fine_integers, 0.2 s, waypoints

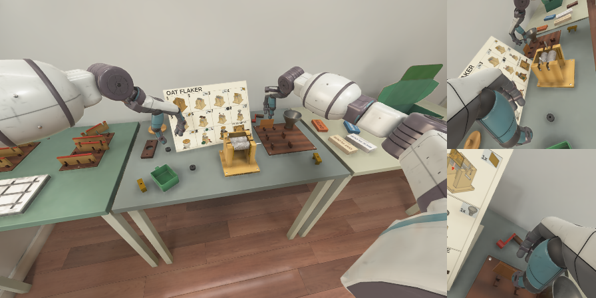R 800 -682 99, 0 0 -100, 91 -42 0, 30, tips 21 32 153, 30 83 155, 6 83 154. L 741 -130 193, 0 0 -100, -33 95 0, 48, tips 21 -24 153, 30 -92 155, 6 -92 154. Base. Head -30 41. Camera 210 -43 566, 65 -38 -66, -51 -86 0
79953,-68197,9866,26454,16875,-18,3036,2140,3245,15334,3017,8316,15457,564,8328,15430,74082,-12962,19291,5203,-30959,-7,4769,2106,-2366,15340,2962,-9164,15497,607,-9187,15440,0,0,0,-5310,7224

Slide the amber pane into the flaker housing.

80002,-68112,9220,26452,16867,-22,2457,2140,3695,15334,3018,7966,15457,564,8027,15430,74068,-12962,19294,5201,-30960,-7,4764,2085,-2373,15343,2960,-9192,15471,605,-9110,15395,1,0,0,-5310,7224
